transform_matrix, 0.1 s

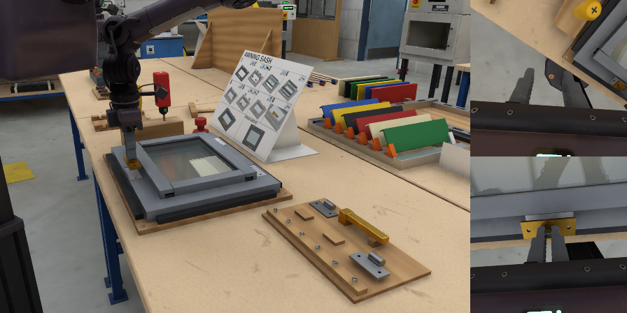R 251 -28 88, 0 0 -100, -49 -87 0, 7. L 384 247 267, 0 0 -100, -1 -100 0, 40. Base. Camera -361 -764 452, 76 53 -37, 57 -82 0
right matrix: 0.870 -0.494 0.005 0.251 -0.494 -0.870 -0.002 -0.028 0.005 -0.001 -1.000 0.088; gripper: 0.007
left matrix: 1.000 -0.010 -0.002 0.384 -0.010 -1.000 0.004 0.247 -0.002 -0.004 -1.000 0.267; gripper: 0.040
base: 0.000 0.000 0.000

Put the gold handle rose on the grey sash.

right matrix: 0.870 -0.494 0.014 0.251 -0.493 -0.870 -0.017 -0.028 0.021 0.008 -1.000 0.085; gripper: 0.000
